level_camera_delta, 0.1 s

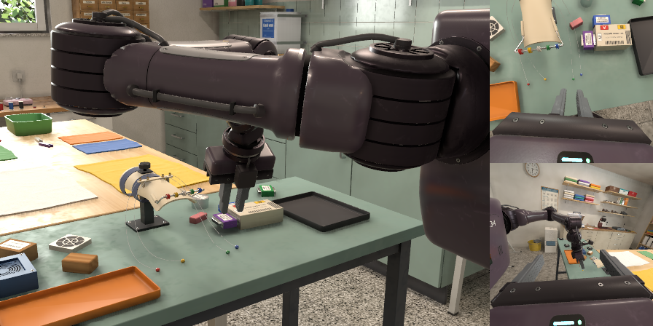R 306 66 901, -94 7 -32, -33 -22 92, 110. L -23 314 900, -15 91 39, 94 0 35, 19. Camera 431, 0 25 97, 100 0 0

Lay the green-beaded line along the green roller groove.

R500500500500500500500 L500540522496491498500
